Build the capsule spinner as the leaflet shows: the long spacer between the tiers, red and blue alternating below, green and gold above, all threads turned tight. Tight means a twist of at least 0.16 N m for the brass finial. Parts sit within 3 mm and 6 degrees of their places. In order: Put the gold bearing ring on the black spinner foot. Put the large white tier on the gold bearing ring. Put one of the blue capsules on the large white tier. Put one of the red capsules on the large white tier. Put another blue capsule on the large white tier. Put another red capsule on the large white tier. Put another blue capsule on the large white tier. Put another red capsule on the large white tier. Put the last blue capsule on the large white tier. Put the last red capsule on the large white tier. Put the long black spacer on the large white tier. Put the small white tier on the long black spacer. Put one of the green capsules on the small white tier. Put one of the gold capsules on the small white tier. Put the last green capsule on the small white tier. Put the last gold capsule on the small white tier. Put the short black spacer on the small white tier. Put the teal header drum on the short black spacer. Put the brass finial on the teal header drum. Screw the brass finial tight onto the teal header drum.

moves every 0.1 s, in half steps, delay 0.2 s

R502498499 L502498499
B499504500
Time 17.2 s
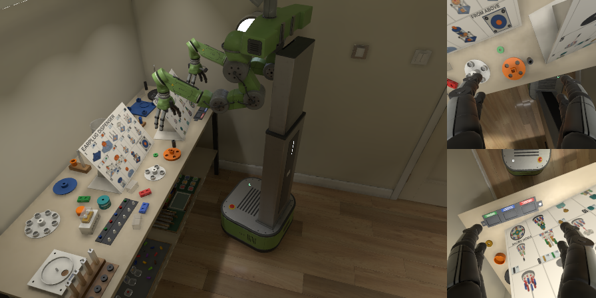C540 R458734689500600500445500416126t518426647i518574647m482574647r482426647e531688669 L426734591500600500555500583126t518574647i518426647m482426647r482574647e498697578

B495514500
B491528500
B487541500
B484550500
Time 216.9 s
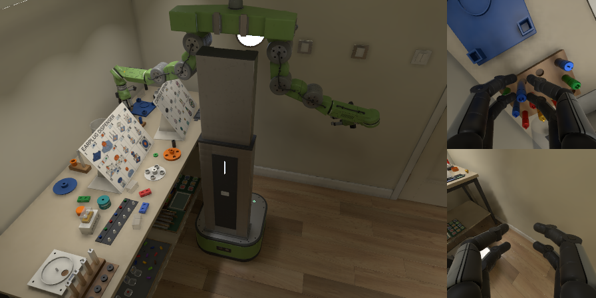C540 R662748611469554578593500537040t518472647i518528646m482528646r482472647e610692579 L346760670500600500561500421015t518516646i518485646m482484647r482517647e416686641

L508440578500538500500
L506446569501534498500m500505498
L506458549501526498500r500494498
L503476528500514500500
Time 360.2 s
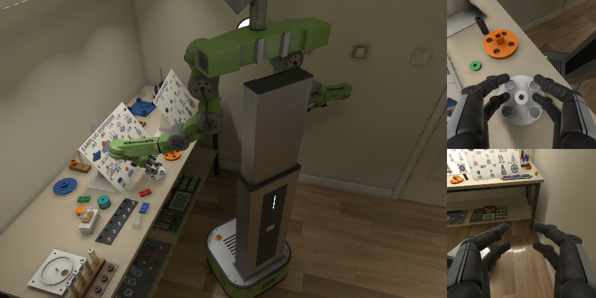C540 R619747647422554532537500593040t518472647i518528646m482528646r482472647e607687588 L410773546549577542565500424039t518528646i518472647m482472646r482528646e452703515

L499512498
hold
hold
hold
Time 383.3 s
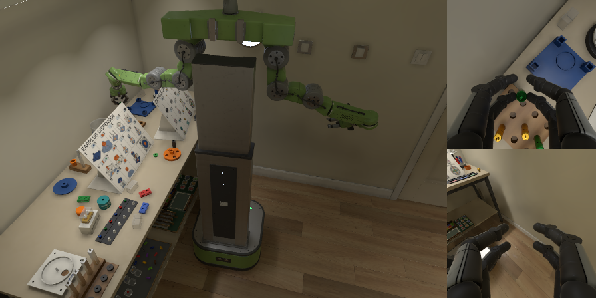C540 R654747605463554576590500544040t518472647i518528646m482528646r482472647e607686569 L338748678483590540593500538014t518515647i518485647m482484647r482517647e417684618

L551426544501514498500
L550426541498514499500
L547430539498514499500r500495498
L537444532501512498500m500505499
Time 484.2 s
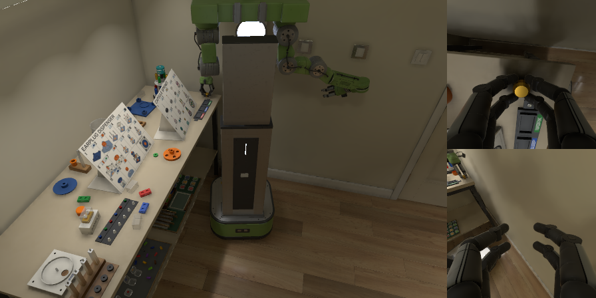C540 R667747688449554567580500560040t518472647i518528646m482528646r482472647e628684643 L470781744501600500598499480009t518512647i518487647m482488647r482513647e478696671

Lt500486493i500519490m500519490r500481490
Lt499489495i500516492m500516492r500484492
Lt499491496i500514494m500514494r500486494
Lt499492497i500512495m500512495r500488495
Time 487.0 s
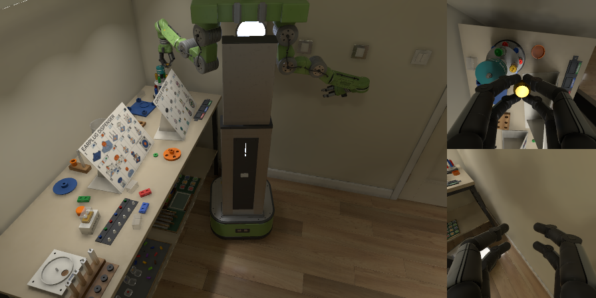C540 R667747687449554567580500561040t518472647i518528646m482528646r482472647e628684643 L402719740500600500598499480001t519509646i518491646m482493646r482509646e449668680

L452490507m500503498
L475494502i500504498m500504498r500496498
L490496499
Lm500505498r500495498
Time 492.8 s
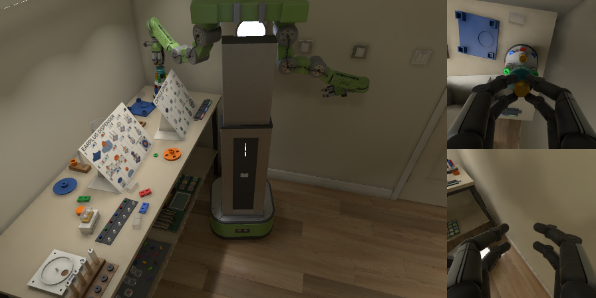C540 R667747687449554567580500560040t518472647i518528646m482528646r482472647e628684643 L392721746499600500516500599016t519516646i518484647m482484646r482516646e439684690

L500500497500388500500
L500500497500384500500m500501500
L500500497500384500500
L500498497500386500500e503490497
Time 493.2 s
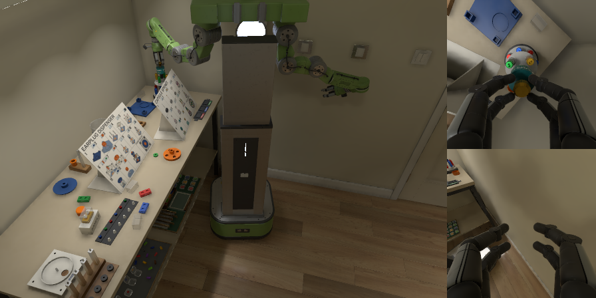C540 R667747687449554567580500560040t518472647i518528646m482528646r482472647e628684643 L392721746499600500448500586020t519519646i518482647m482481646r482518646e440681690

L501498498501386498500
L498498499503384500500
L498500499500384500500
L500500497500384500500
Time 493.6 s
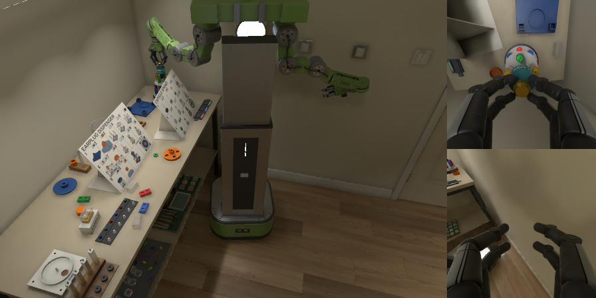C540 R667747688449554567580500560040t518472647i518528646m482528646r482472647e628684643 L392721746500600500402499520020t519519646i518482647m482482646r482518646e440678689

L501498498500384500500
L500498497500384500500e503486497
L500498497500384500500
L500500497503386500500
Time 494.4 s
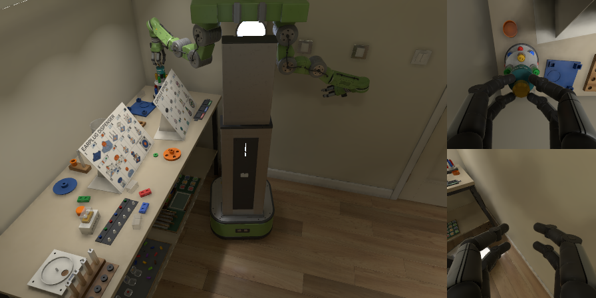C540 R667747687449554567580500560040t518472647i518528646m482528646r482472647e628683643 L392721746499600500489500401020t519519646i518482647m482482646r482518646e441671688

L498500499501386498500
L500498497503386500500t500498500i500503500m500502500r500498500e501488498
L500498497502384501500t500496500i500505500m500504500r500496500
L500500497500392500500t500496500m500504500
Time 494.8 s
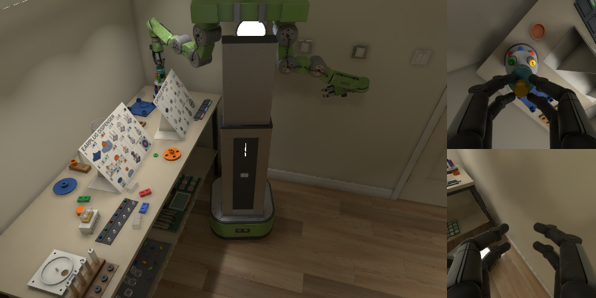C540 R667747688449554567580500560040t518472647i518528646m482528646r482472647e628683643 L392721746500600500565500424020t519518646i518482647m482482646r482518646e441667687

L500498497500434500500t500496500i500505500m500504500r500496500
Re500498500 L501498498500484500500t500496500i500505500m500504500r500496500e500504500
L501498498500544500500t500496500m500504500r500496500
L500500497500588500500t500496499i500507497m500506498r500494498
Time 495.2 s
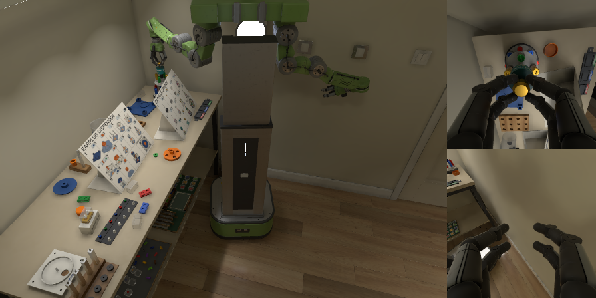C540 R667747688449554567580500560040t518472647i518528646m482528646r482472647e628683643 L392721746499600500593501464010t519513646i518487647m482487646r482513646e442665687

L500500497500610500500t500490495i500517491m500515492r500485492
L500500497500614500500t500485492i500525486m500523487r500477487
L500498497500614500500
L500496497500614500500
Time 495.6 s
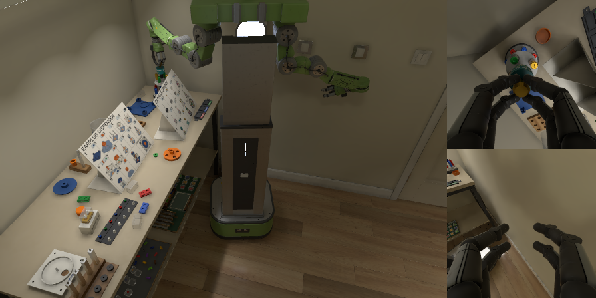C540 R667747688449554567580500560040t518472647i518528646m482528646r482472647e628683643 L392721746499600500548500412000t519507644i518492645m482492644r482508644e441669687

L501496496500614500500t499489494
L501496496500614500500t499490494i500520489m500518490r500481490
L501496496499614502500
L501496496499614502500
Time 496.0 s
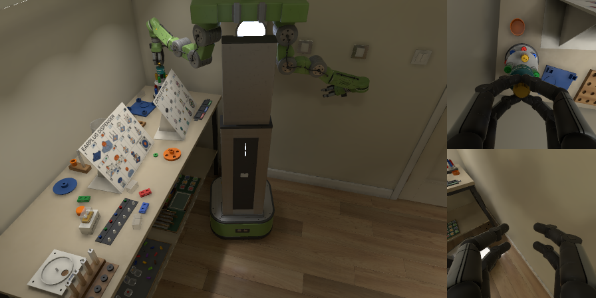C540 R667747688449554567580500560040t518472647i518528646m482528646r482472647e628683643 L392722746500600501469500405000t520506644i518493644m482494644r482508644e441673688

L501496496500614500500
L500496497500614500500t499489494i500522488m500519489r500480489
L500496497499614502500
L500496497499614502500i500523487m500520488r500479488
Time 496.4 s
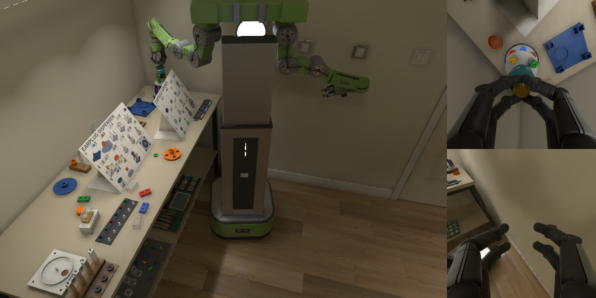C540 R667747688449554567580500560040t518472647i518528646m482528646r482472647e628683643 L392722746500600500409500458000t520506643i518493644m482494644r482508644e441676688

L498496496500614500500
L498496496500614500500
L498496496500614500500
L500496497500614500500
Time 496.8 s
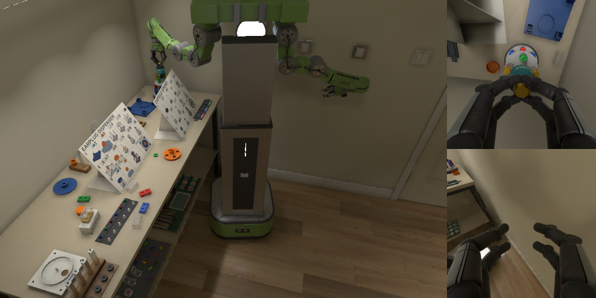C540 R667747688449554567580500560040t518472647i518528646m482528646r482472647e628683643 L392722746500600500407500537000t520507644i518493644m482494643r482508644e440679689

L500496497500614500500
L500496497500614500500
L500496497500616500500
L500496497502608501500i500522487m500520489
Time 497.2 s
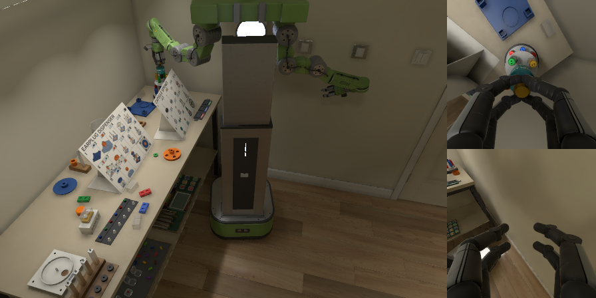C540 R667747688449554567580500561040t518472647i518528646m482528646r482472647e628683643 L392722746500600500463500593000t520507644i518493644m482494643r482508644e440681690

L500496497502570501500t499493496i500515492m500513493r500486493
Lt499503501i500501499m500499500r500499500
L500496497500504500500t499510503i500490502m500489503r500509503
Lt499511503i500488502m500488503r500510503
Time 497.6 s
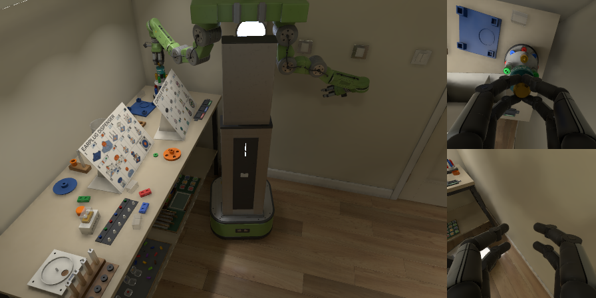C540 R667747688449554567580500561040t518472647i518528646m482528646r482472647e628683643 L392722746500600500514500599000t519508644i518493644m482493643r482509644e439683690

Lt499511502i500488502m500487503r500511502
Lt500505501i500494501m500493502
Lt500501500i500499500m500498500r500502500
Lt500498500i500501500m500501500r500499500
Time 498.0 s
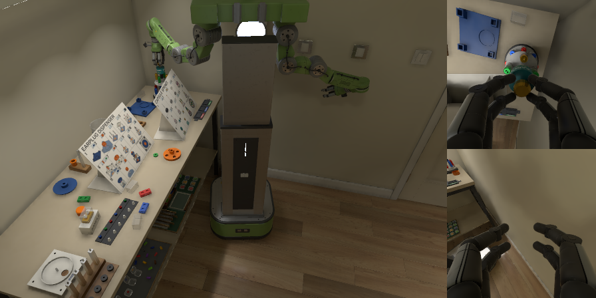C540 R667747687449554567580500560040t518472647i518528646m482528646r482472647e628683643 L392721746500600500514500599023t518520647i518481647m482481647r482519647e439683690

L501500498
Lt500499500
Lm500501500
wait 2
L500500497500454500500
L500500497500408500500
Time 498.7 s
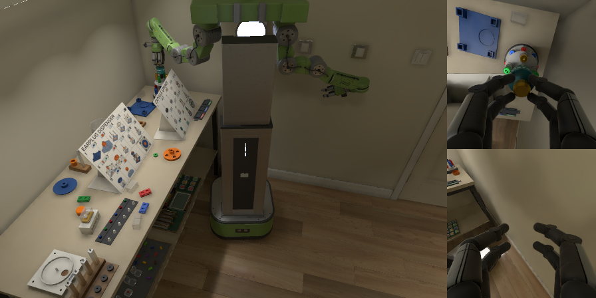C540 R667747687449554567580500560040t518472647i518528646m482528646r482472647e628683643 L392721746500600500514500599020t518518647i518482647m482482647r482518647e439683690

L500498497500386500500
L501496498500386500500
L501498498500386500500
L500500497502384501500
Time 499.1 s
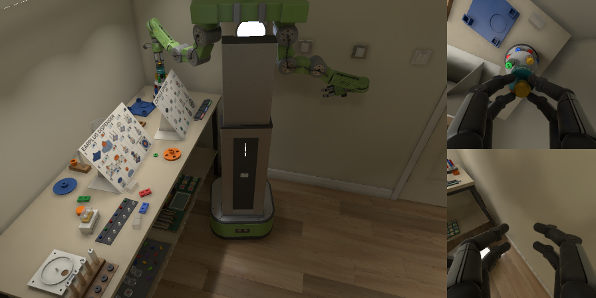C540 R667747688449554567580500560040t518472647i518528646m482528646r482472647e628683643 L392721746500600500454500589020t518518647i518482647m482482647r482518647e440680689

L500500497502384501500
L500500497501386498500
L498498499501386498500e500486500
L498498499500384500500
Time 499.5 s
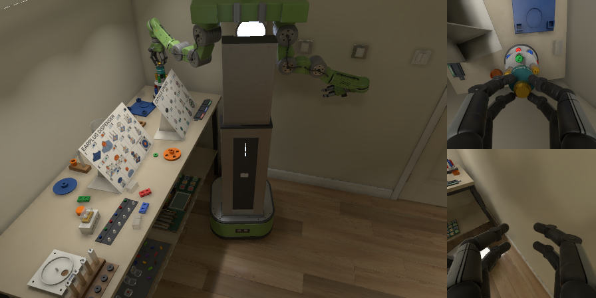C540 R667747688449554567580500560040t518472647i518528646m482528646r482472647e628683643 L392721746499600500403499526020t518518647i518482647m482482647r482518647e441676688

L500498497500384500500
L500498497500384500500
L500498497501384498500
L500498497502386501500
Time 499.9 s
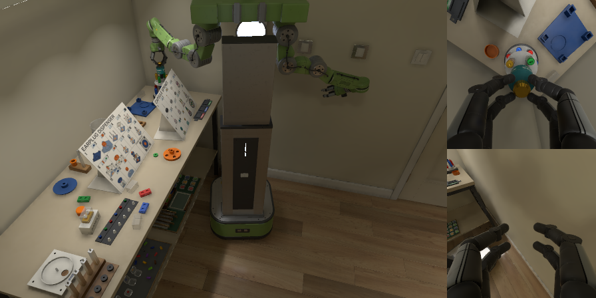C540 R667747688449554567580500560040t518472647i518528646m482528646r482472647e628683643 L392722746499600500415499447020t518518647i518482647m482482647r482518647e441673688

L500500497502386501500
L501500498500384500500e500486500
L498498499501384498500
L498498499501384498500
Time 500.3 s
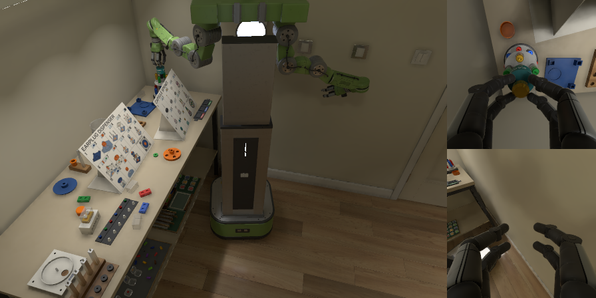C540 R667747687449554567580500560040t518472647i518528646m482528646r482472647e628683643 L392722746499600500482500402020t518518647i518482647m482482647r482518647e442669687

L500500497500386500500e501490498
L500498497502386501500t500497500i500503500m500503500r500497500e501500498
L500498497502384501500t500495500i500505500m500505500r500495500e500502500
L500498497500392500500t500495500m500505500r500495500
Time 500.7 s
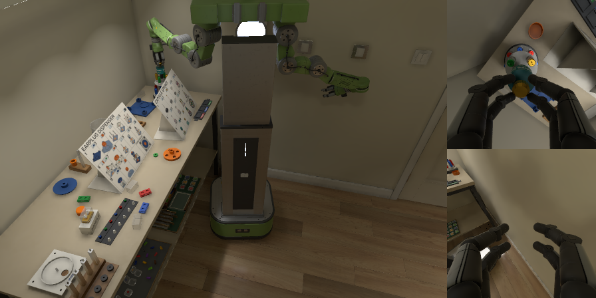C540 R667747688449554567580500560040t518472647i518528646m482528646r482472647e628683643 L392722746500600500560500420020t518518647i518482647m482482647r482518647e442667687

L501500498501434498500t500495500i500505500m500505500r500495500
L500500500501484498500t500499500i500501500m500501500r500499500
L498500499500544500500t500494497i500509496m500509496r500491496
L500500497500588500500t500490495i500516492m500517492r500484492
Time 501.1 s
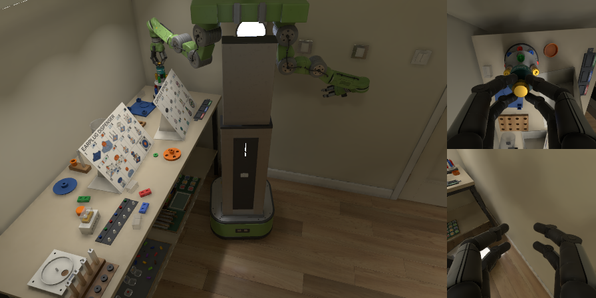C540 R667747688449554567580500560040t518472647i518528646m482528646r482472647e628683643 L392721746500600500595500468009t518512647i518487647m482487647r482513647e442665687

L501500498500610500500t500491496i500514494m500514494r500487494
L501498498500614500500t500492496i500514494m500514493r500487494
L501496498500614500500t499490495i500516492m500516492r500485493
L501496498500614500500t499489494i500518491m500518491r500483491
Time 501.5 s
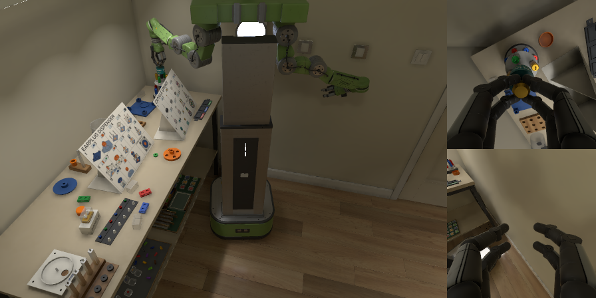C540 R667747688449554567580500561040t518472647i518528646m482528646r482472647e628683643 L392722746500600500560500420001t519508645i518491644m482492645r482508644e441668687

L501496498500614500500t499487493i500520489m500520489r500481490
L503496497500614500500t499488494i500519490m500519490
L503496497500614500500t499486493i500521489m500520489r500479489
L503496497500614500500t499487494i500520490r500480490
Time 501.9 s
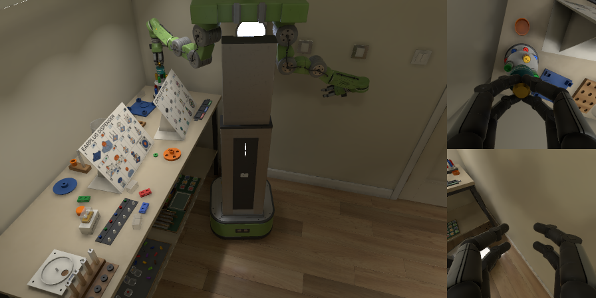C540 R667747688449554567580500560040t518472647i518528646m482528646r482472647e628683643 L392722746500600500482500402000t519507644i518492644m482493644r482507644e441672688

L501496496500614500500
L503496497500614500500i500519490m500519490r500481490
L503496497500614500500t499488494i500518491m500518491r500482491
L503496497500614500500t499489495i500517492m500517492r500483492
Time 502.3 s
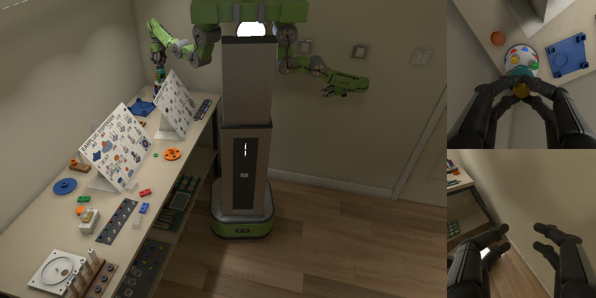C540 R667747688449554567580500560040t518472647i518528646m482528646r482472647e628683643 L392722746500600500416500445000t519507644i518492644m482493644r482507644e441675688

L501496496500614500500t499490495i500516492m500515492r500484492
L500496497500614500500t499491496i500515493m500515493r500485493
L500498497500614500500t499491496i500513494m500513494r500486494
L500498497500614500500t499492496m500512494r500487494
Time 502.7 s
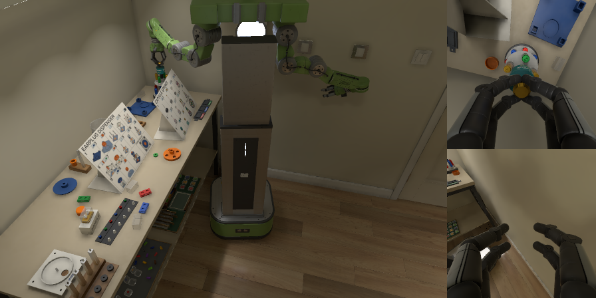C540 R667747688449554567580500560040t518472647i518528646m482528646r482472647e628683643 L392722746500600500403500524000t519507645i518492644m482493645r482508644e440678689

L500498497500614500500t499493496i500512494r500488494
L500498497500614500500t499493497i500511495m500511495r500489495
L501498498500614500500i500510495m500510495
L501498498500606500500t499494497r500490495
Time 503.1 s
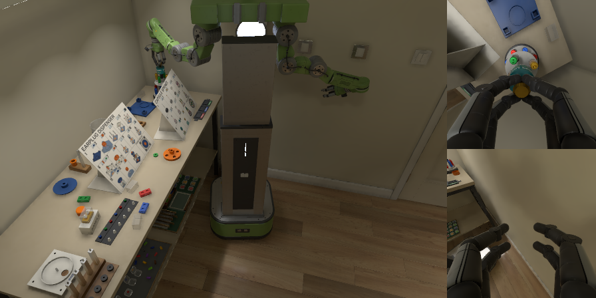C540 R667747687449554567580500560040t518472647i518528646m482528646r482472647e628683643 L392722746500600499451500587000t519508645i518492645m482493645r482508645e440681690

L501498498501570498500t499497498i500506497m500505497r500494497
L500498497501528498500t499505500i500497500m500496500r500503500
Lt499510502i500491502m500490502r500509502e500512503
Lt499510502i500490502m500489502r500510502
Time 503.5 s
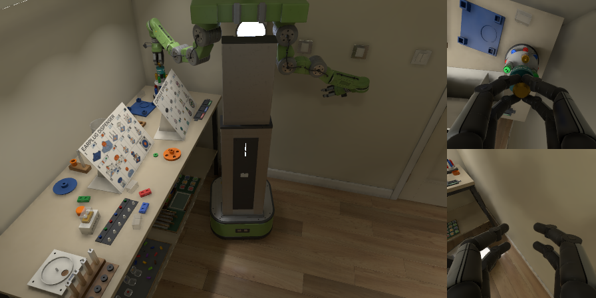C540 R667747688449554567580500561040t518472647i518528646m482528646r482472647e628683643 L392722746500600500510500600001t519508645i518491645m482492645r482508644e439682690

L501498498t500509502i500490502m500490502r500510502
Lt500503501i500495501m500496501r500505501
L500500497500492500500i500499500m500499500r500501500
L500500497500456500500t500499500
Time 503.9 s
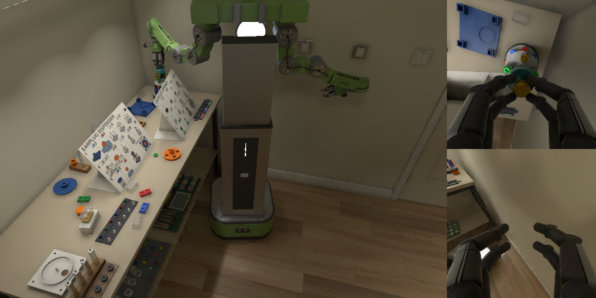C540 R667747688449554567580500560040t518472647i518528646m482528646r482472647e628683643 L392722746500600500510500600021t518519647i518482647m482482647r482518646e439683690

L500498497500416500500r500499500e503496497
L500498497500394500500
L500498497500390500500
L500500497500390500500
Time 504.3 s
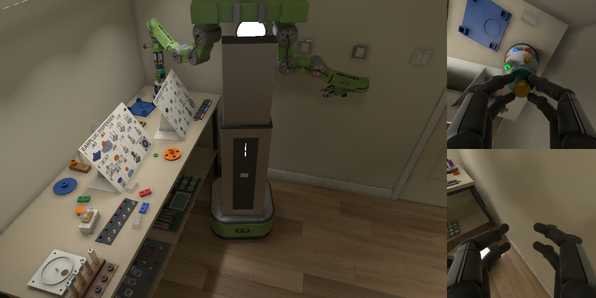C540 R667747687449554567580500560040t518472647i518528646m482528646r482472647e628683643 L392722746500600500471500596021t518519647i518481647m482482647r482518646e439682690

L500498497500390500500
L500500497500388500500
L498498499500388500500e504488498
L501500498500390500500
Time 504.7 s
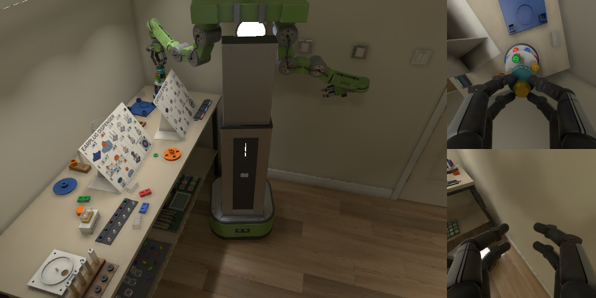C540 R667747688449554567580500560040t518472647i518528646m482528646r482472647e628683643 L392722746500600500411500546021t518519647i518481647m482482647r482518647e440679689

L501498498500390500500
L500500497500390500500
L498498499500390500500
L500498497500390500500
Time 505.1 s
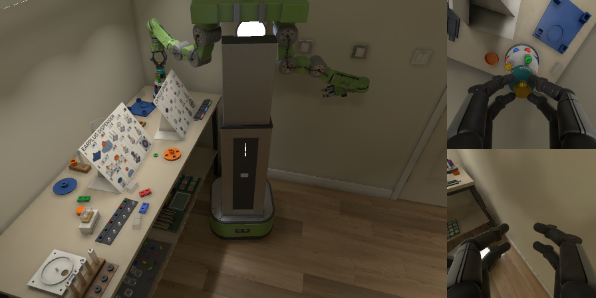C540 R667747688449554567580500560040t518472647i518528646m482528646r482472647e628683643 L392722746500600500405500469021t518519647i518481647m482482647r482518647e441676688

L500498497500390500500e501486498
L500498497500390500500
L498498499500388500500
L500498497500390500500
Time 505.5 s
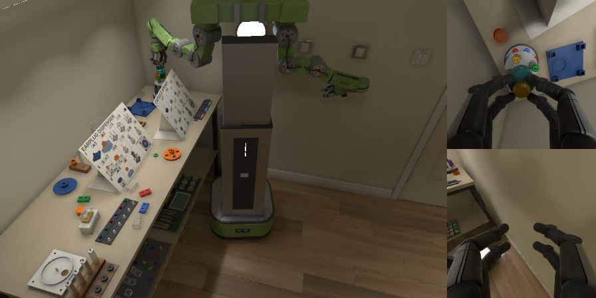C540 R667747687449554567580500560040t518472647i518528646m482528646r482472647e628683643 L392722746500600500455500411021t518519647i518481647m482482647r482518647e441672688

L500500497500390500500
L501500498500390500500e501486498
L500498497502388501500t500496500i500503500m500503500r500497500
L498498499502390501500t500494500i500505500m500505500r500495500e501492498
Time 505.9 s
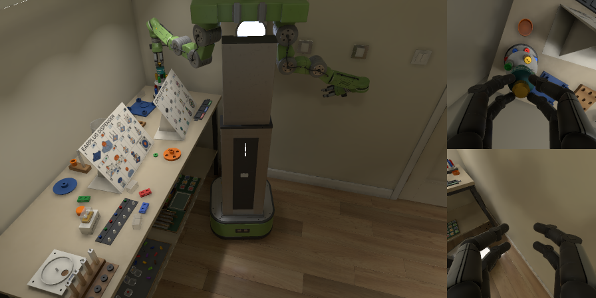C540 R667747688449554567580500560040t518472647i518528646m482528646r482472647e628683643 L392722746500600499533499405021t518519647i518481647m482482647r482518647e441668688

L500500497500398500500t500494500m500505500e500496500
L500498497500436500500t500494500i500505500m500505500r500495500
L500498497502484501500i500505500m500505500r500496500
L498498499502544501500t500494497i500507497m500508497r500493497
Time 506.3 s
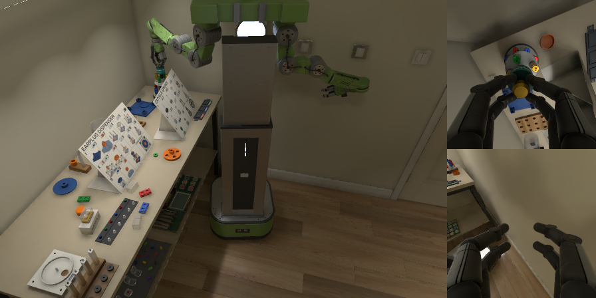C540 R667747687449554567580500560040t518472647i518528646m482528646r482472647e628683643 L392722746500600499588500452011t518513647i518486647m482486647r482514647e441667688

L500500497500588500500t500491495i500513494m500513494r500488494
L501500498500610500500t500494496i500509495m500509495r500491495
L501498498500614500500t500493497i500510496m500510496r500491496
L501496498500614500500t500491497i500513495m500513495r500487495
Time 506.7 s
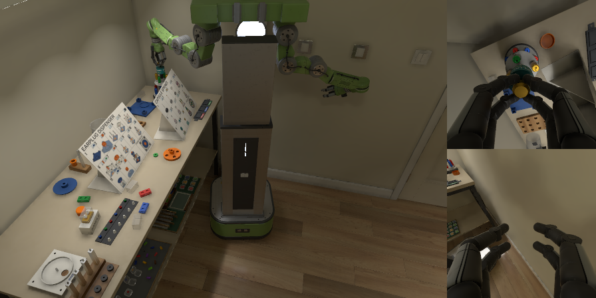C540 R667747688449554567580500560040t518472647i518528646m482528646r482472647e628683643 L392722746499600500564500424001t519508645i518490645m482491645r482509645e442669687

L501496498500614500500t500488495i500518492m500518492r500482492
L501496498500614500500r500483492
L501498498500614500500t499491496i500514494m500513494r500486494
L501496498500614500500t499494497i500510496m500509495r500490496
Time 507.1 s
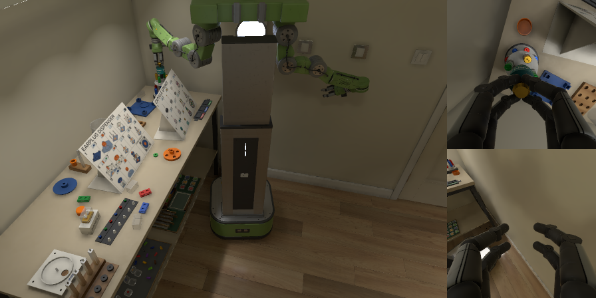C540 R667747688449554567580500561040t518472647i518528646m482528646r482472647e628683643 L392722746500600500489500401000t519506645i518492645m482493645r482508645e441673688

L503496497499612502500t499496498i500507497m500506497r500493497
L501498498499614502500t499498499i500504498m500504498r500495498
L501498498500614500500t499499500i500503499m500503499r500496499
L503498497500614500500i500502499m500502499r500497499
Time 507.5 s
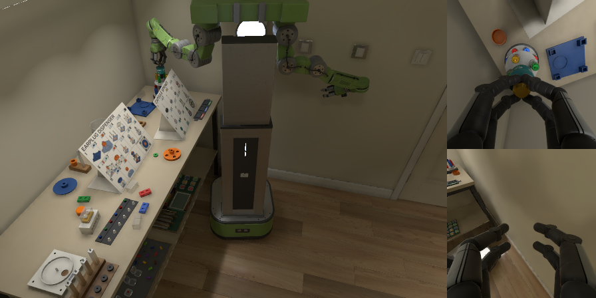C540 R667747688449554567580500560040t518472647i518528646m482528646r482472647e628683643 L392722746499600500420500440000t519507645i518491645m482492645r482509645e441676688

L500498497500614500500
L500498497500614500500t499499499i500501499m500501499r500497499
L501498498500614500500t499500500i500501500r500499500
L501498498500612500500t499501500i500501500m500499500
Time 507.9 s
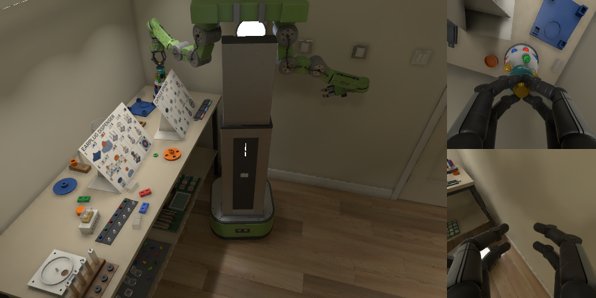C540 R667747688449554567580500560040t518472647i518528646m482528646r482472647e628683643 L392722746500600500402500517001t519507646i518490646m482492646r482509646e440678689

L501498498500614500500t499500500m500501500r500498500
L501498498500614500500t499499499i500502499m500502499r500497499
L501500498500614500500
L501500498500614500500m500502499r500498499
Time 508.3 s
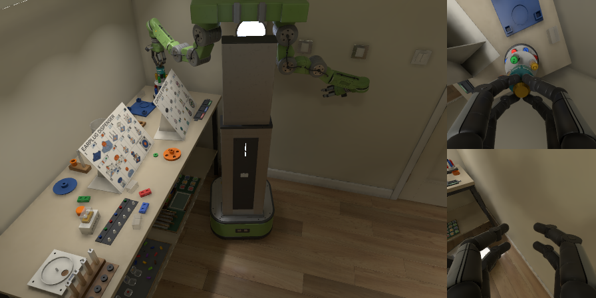C540 R667747687449554567580500561040t518472647i518528646m482528646r482472647e628683643 L392722746500600500445500583001t519508646i518490646m482491646r482510646e440681690

L503498497500606500500t499500500
L503498497502568501500t499502501i500499500m500499500r500501500
Lt499507501i500495501m500494501r500505501e496516505
L501498498500504500500t499510501i500493501m500492501r500508501
